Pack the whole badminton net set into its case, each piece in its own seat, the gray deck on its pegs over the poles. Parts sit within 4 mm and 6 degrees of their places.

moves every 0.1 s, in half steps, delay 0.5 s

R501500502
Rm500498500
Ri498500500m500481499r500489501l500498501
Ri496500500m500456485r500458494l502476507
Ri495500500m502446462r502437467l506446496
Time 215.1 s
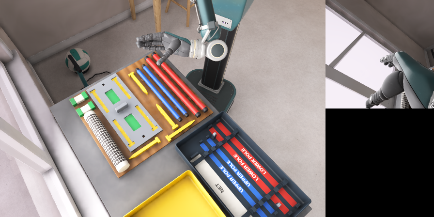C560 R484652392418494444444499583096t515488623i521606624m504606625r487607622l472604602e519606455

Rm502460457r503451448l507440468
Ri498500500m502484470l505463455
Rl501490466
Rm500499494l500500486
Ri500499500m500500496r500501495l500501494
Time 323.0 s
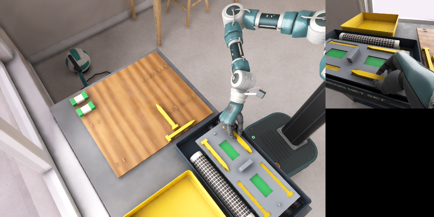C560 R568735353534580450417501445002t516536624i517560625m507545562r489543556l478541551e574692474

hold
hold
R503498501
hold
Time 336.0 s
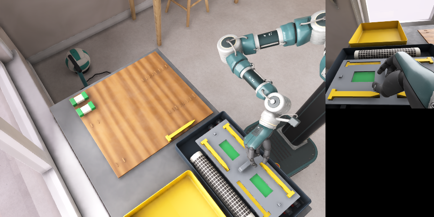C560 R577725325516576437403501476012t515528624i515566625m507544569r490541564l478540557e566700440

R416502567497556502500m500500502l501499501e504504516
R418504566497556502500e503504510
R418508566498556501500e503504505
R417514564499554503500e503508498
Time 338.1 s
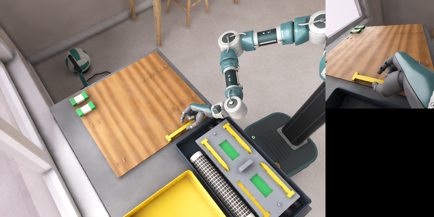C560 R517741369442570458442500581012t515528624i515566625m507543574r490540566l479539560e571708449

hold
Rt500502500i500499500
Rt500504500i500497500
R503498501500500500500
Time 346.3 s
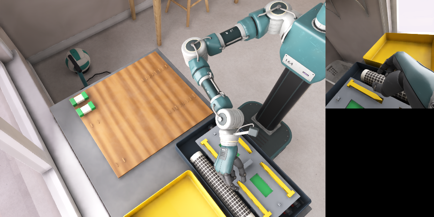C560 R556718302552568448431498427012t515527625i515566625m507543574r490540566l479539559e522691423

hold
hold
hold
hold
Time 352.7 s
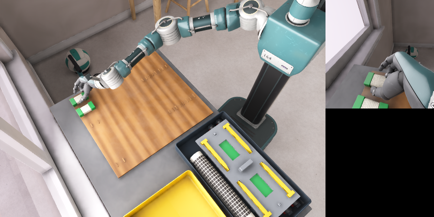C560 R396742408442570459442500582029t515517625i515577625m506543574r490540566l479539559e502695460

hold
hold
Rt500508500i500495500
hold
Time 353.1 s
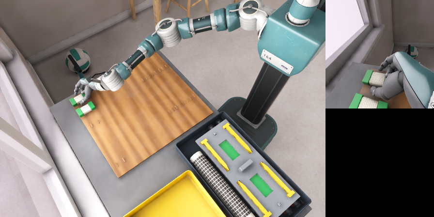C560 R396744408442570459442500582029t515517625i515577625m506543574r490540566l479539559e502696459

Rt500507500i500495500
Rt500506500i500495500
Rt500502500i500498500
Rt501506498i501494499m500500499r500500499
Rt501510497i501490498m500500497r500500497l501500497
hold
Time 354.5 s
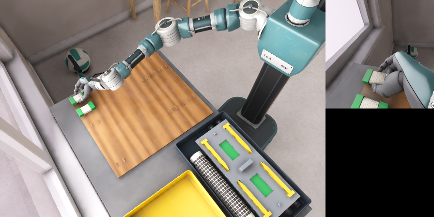C560 R397740407442570459442500582017t515525624i515571626m507544569r490540561l480539555e502695461

R608482456500468500500
R610490455500466500500t500510498m500501499r500501499l500501499e511490544
R610496455500464500500e511488540
R610498455500464500500e510488535
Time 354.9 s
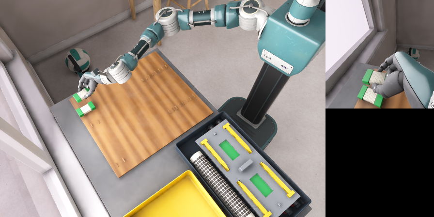C560 R411727402446570453434500575017t515525624i515571626m507544565r490540558l479539552e502690473

R610500455499464498500m500501499r500501499l500501500
R608500456499464498500
R608500456500464500500
R610500455500466500500
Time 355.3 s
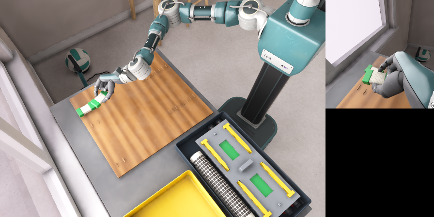C560 R433724393458570442419500558018t515525624i515571626m507544563r490541557l479541551e505688482

R609498453500466500500
R606500452500464500500e499498498
R606498452500464500500
R606498452500466500500
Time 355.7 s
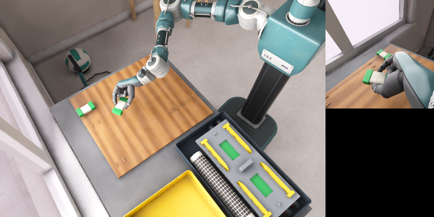C560 R456724383474570433407500536018t514525624i515571626m507545562r490542556l478542551e506687487

R607498450500464500500
R606498448499464498500
R606500448501464497500e491512468
R604500449502466499500e490514462
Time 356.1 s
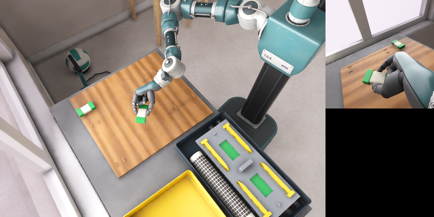C560 R478724374491570429401500513018t514525624i515571626m507545562r490542556l478542551e506687487

R604498449500466500500e490514457
R607498450500466500500e492516452
R609498453500466500500e492516449
R611500457500466500500e495518446
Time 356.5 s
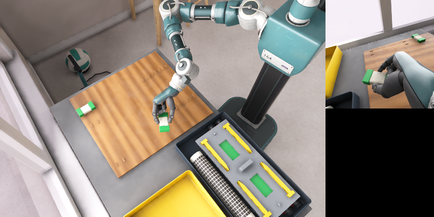C560 R500724363510570429401501488018t514525624i515571626m507545562r490542556l478542551e505691481

R610502459500468500500e496520443
R610504459500472500500e500524434
R608508460500476500500t502510498r500501499e505528426
R603512463500482500500e509532426
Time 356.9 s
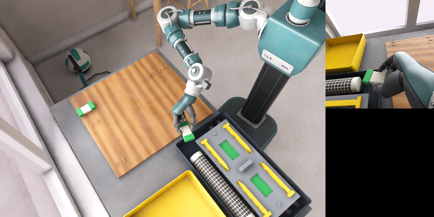C560 R522724353526570434406501465018t514525624i515571626m507545562r490542556l478542551e503694471

R586518470500490500500e514534435
R562522479
R535522490500498500500
R514514497
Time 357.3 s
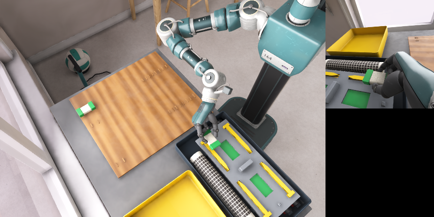C560 R545725345539570440416501446018t515525624i515571626m507545562r490542556l478542551e503699456

R504506500
hold
hold
hold
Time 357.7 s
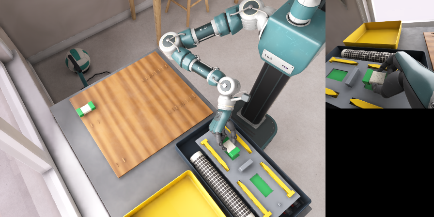C560 R558729340542570442418502442018t515525624i515571626m507545562r490543556l478542551e506705446

hold
R502500499
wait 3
R503504501
R503508501498500501500
R502510499
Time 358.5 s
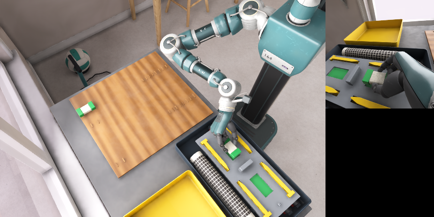C560 R558730340542570442418502442018t515525624i515571626m507545562r490543556l478542551e506706446

R503510498499502503500
R504508500
R504510500499500503500
R503508501
R503510501
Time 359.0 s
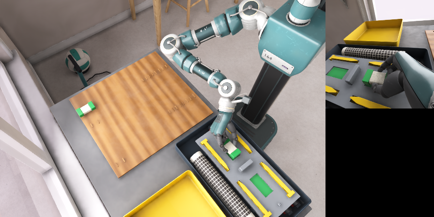C560 R558732340542570442418501442018t515525624i515571626m507545562r490543556l478542551e507707446

R503508501
R502508499
R502504499
hold
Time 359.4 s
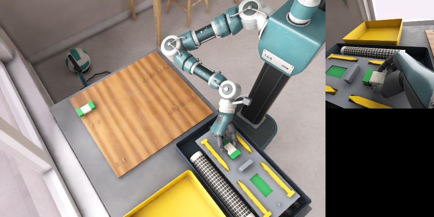C560 R559734340541570441418499442018t515525624i515571626m507545562r490543556l478542551e508709446

Rt499510498
hold
Rt499508498i501492498
Rt500503500i500497500
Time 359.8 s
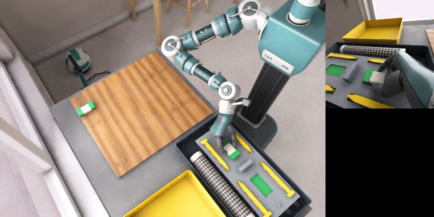C560 R559735340541570441418499442018t516525624i515571626m507545562r490543556l478542551e508709447

R502502499t500499500i500501500
Rt500498500i500501500
R503498501t500498500i500502500
R501484502t499497500i500502500
R494466501t499493500i500505500m500499502r500499501l500499501e488476500
R468456509500504500500i500504500m500499505r500499502l500500503e480462518
R439456518500508500500i500502500m500499506r500498506l500499504e476454543
R413466528501514502500m500500506r500499504l501497504e479458562
R398476531501522502500m500500506l501498504e486462565
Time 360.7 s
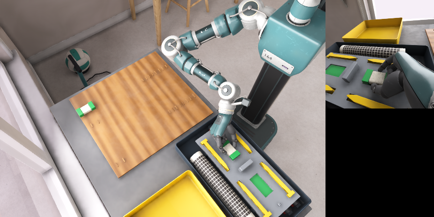C560 R558734340541570441418500443022t516522625i515574626m507545562r490543556l478542551e508709447

R394486531503528501500m500500505r500500502l501499504
R394490531503532501500
R394496536503536501500r500500502
R395498538503536501500r500500502e500478546
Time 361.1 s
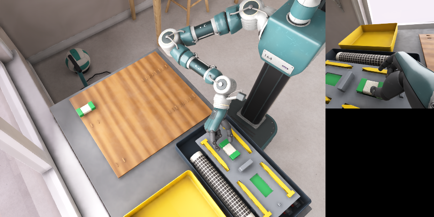C560 R547726343537570439415499447029t516516624i515577626m507544569r490541561l478540555e504701454

R395498542504536503500
R395498542504538503500r500500502
R398500543503538501500
R398500543504538500500
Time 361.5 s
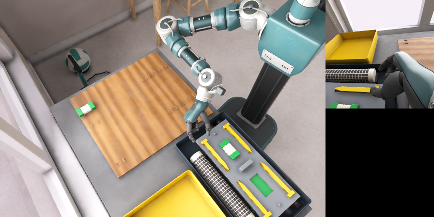C560 R524724350523571434406500467030t516516624i515577626m507544574r490541563l479539559e503696465

R397498541504536500500e501484522
R397498541503536501500e501484513
R398498538503538501500e499488510
R397498537503538501500e498494501
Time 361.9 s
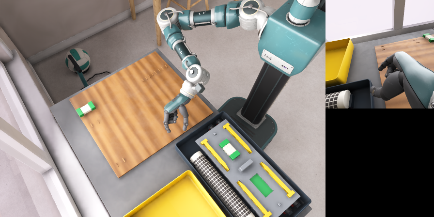C560 R501724359505573432400500492030t516516624i515577626m507544574r490541565l479539559e503693473

R394498536503536498500e497494495
R394498536503536498500
R395496538503538498500
R397498537503538501500
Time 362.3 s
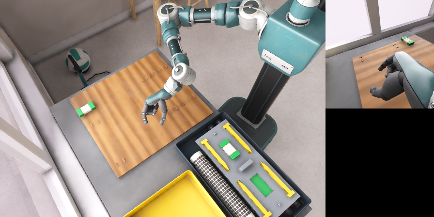C560 R479725367488575435402500518030t516516624i515577626m507544574r490541565l479539559e503690476

R396498535503536501500
R396500535503536498500e492494465
R396500535503536498500
R395502533502536499500
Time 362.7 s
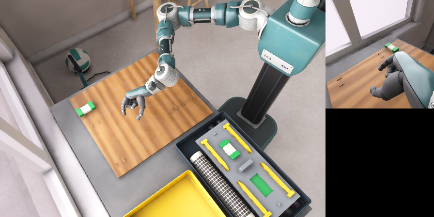C560 R456724375473577442410501543030t516516624i515577626m507544574r490541565l479539559e503689474

R395510533502534499500
R398520534502530499500
R407534531502524499500
R423544527500516500500
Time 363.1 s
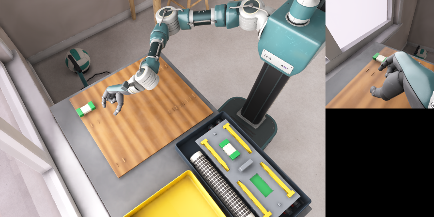C560 R433725383460578452423500564030t516516624i515577626m507544574r490541565l479539559e501689467

R450548517501508502500
R475544509501504502500
R495530503
R503512501e499500489
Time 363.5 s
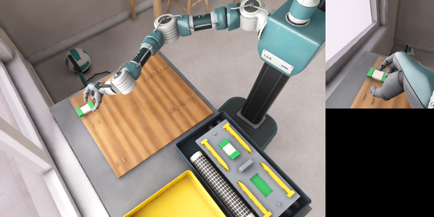C560 R411729390452579462439501579030t516516624i515577626m507544574r490541565l479539559e500690454

hold
hold
hold
hold
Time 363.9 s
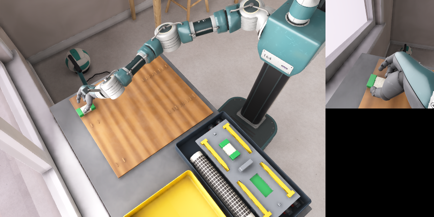C560 R404738393451579465442500582030t516516624i515577626m507544574r490541565l479539559e501693448

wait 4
R504508500
R505518502
R505524502
R503520501
R503514498
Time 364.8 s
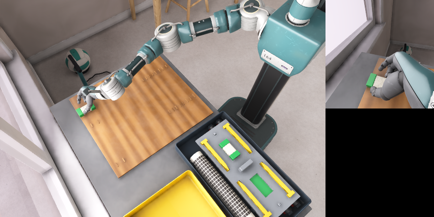C560 R404738392450579465442500582030t516516624i515577626m507544574r490541565l479539559e501692448

R503510501
hold
hold
hold
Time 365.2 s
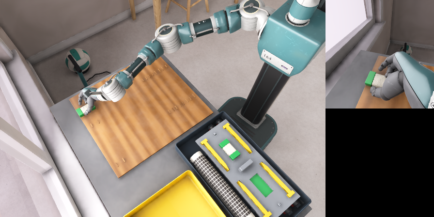C560 R404743393450579465442500582030t516516624i515577626m507544574r490541565l479539559e502694447

Rt500503500i500497500
Rt500505500i500494500
Ri500494500
Rt499505500i500494500
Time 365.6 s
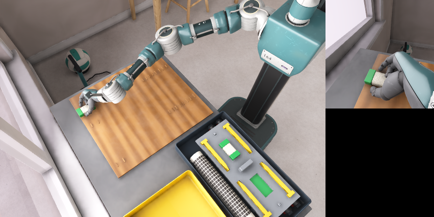C560 R404744393450579465442500582030t516516624i515577626m507544574r490541565l479539559e502695447

Rt500504500i500494500
Rt500504500i500494500
Rt500503499i500495499
Rt500508498i501492497m500500498r500500498l500501498
R504494500t500511498i501490497m500500497r500500497l501500497
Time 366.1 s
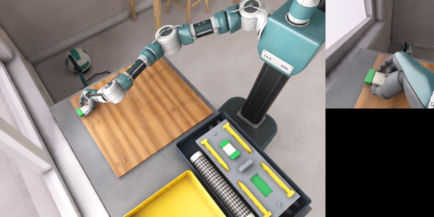C560 R404744393450579465442500582022t515521625i515571626m507544574r490541565l479539559e502695447

R504480500t501511498m500500497l501500497
R506462499t501511498i501490498m500500497r500500497l501500498
R518440495500498500500m500500497l500500498
R533424486500496500500m500500497r499500497l500500498
R555422476501490502500e492476534
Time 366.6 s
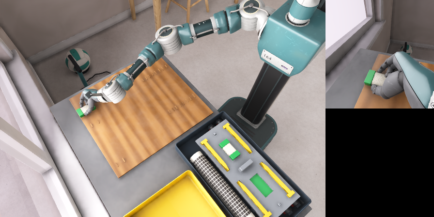C560 R404744393450579465442500582020t515522624i515568625m507544573r490541564l479539558e502695447

R575432463501486502500m500500497r500501497l500501498e495478537
R592452456500480500500
R599468452499476498500m500500497r500501498l500501498
R602482453500472500500
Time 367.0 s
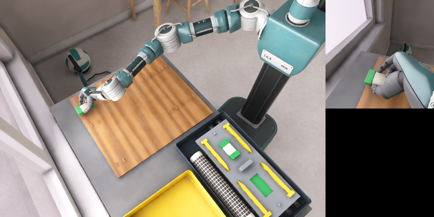C560 R406736392451579464441500581019t515522624i515569625m507544569r491541561l479539555e501692451

R604490452500470500500m500501498r499501498l500501499e502502524
R605496451500470500500e502500520
R604498449499470498500e501502511
R604500449499470498500e502506503
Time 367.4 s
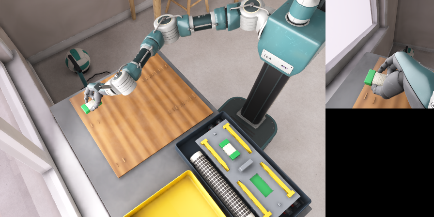C560 R422724384454579459433500574019t515522624i515569625m507544565r490541558l479540553e500689459

R604500449500470500500e502508499
R604500449500470500500e501506493
R604500449502470499500
R604498449500470500500
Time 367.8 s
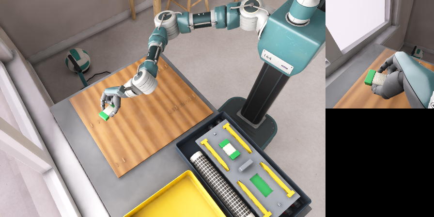C560 R443722374463579451419499559020t515522624i515569625m507545563r490542556l478541551e501689463

R604498449500472500500
R603498450499472498500e501508472
R602498448500470500500e500504468
R602498448500470500500e501506465
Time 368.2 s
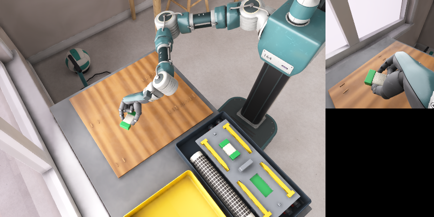C560 R464722363475579444409500541020t515522624i515569625m507545563r490542556l478541551e501690461

R604500449500470500500e503508460
R603498450500470500500
R603498450500470500500
R603500450500472500500
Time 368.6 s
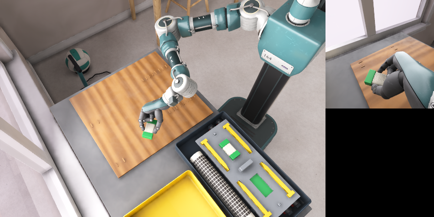C560 R485722353487579440402500522020t515522624i515569625m507545563r490542556l478541551e501692455

R604500449500472500500e510508444
R603500447499470498500e514504439
R602498448499470498500e515504441
R603500450500470500500e519506439
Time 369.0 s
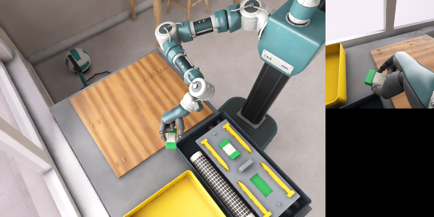C560 R506722342500579439400500501020t515522624i515569625m507545563r490542556l478541551e502695446

R604498449500470500500e523504435
R604498449500472500500e526504435
R602498448500472500500e531504432
R603500450500472500500e534502433
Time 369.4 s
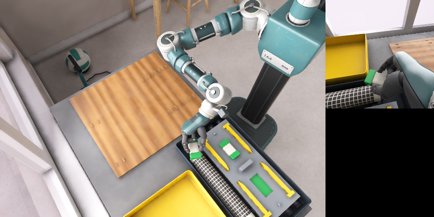C560 R528722331513579440402501480020t515522624i515569625m507545563r490542556l478541551e505696434

R604502449500474500500e538504433
R604502449500478500500e545504429
R603504450500482500500e549506432
R597512453500488500500e554508433
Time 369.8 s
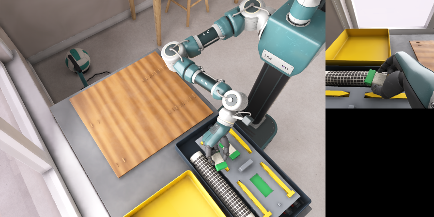C560 R549722321525579444408501461020t515522624i515569625m507545563r490542556l478541551e510697420

R587518459500494500500e555510442
R556532473e539518467
R524538489e518520492
R503530501
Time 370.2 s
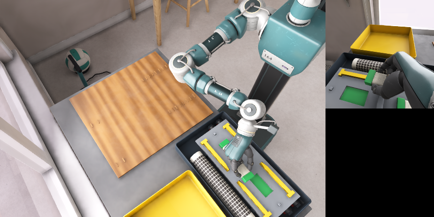C560 R570722311534579449416501446020t515522624i515569625m507545563r490542556l478541551e519698405

R499512503
R501504502
R503502501500498500500
hold
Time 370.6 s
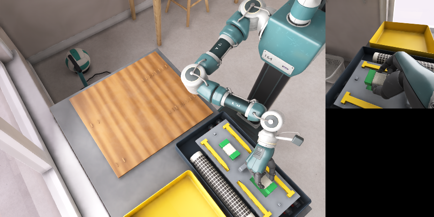C560 R585727303536580451418501442020t515522624i515569625m507545563r490542556l478541551e528701397

hold
hold
hold
R500500500
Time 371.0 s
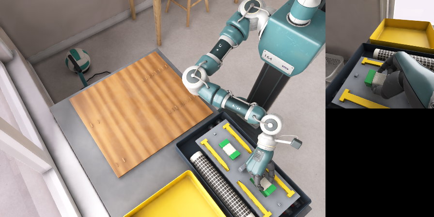C560 R585730304536579451418501442020t515522624i515569625m507545563r490542556l478541551e528702398

R498500501
hold
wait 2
R502504499
R502508499501502502500
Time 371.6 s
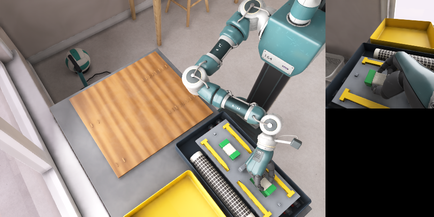C560 R584730303536579451419501442020t515522624i515569625m507545563r490542556l478541551e527702398

R502512499504502503500
R502510499
R500510500
R500510500
R501512502
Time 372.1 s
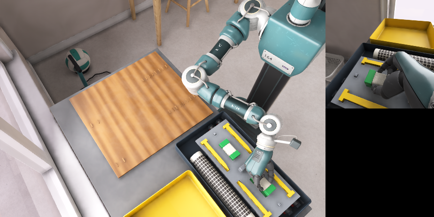C560 R584731303536579451419501442020t515522624i515569625m507545563r490542556l478541551e528702398

R503510501
hold
hold
R503496501
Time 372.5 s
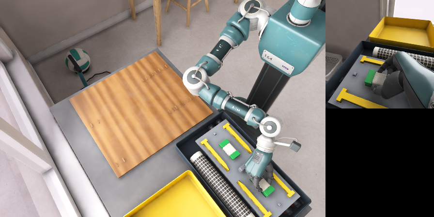C560 R584733303535580452418502442020t515522624i515569625m507545563r490542556l478541551e528703398

R503490501502502499500
R503490501
R503492501502500499500
hold
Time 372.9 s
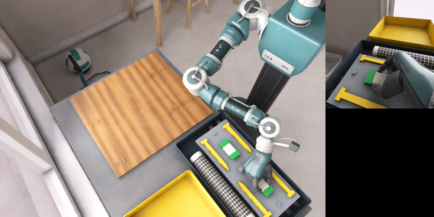C560 R584734303535580452418501442020t515522624i515568625m507545563r490542556l478541551e528704398

hold
hold
R503504501499500498500
R503510501
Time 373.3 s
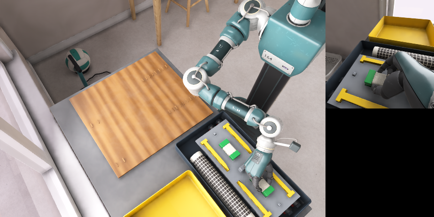C560 R584733303535580452418502443020t515522624i515568625m507545563r490542556l478541551e528703398

R501512502
R500510500
Re497498502
R501504502498500501500
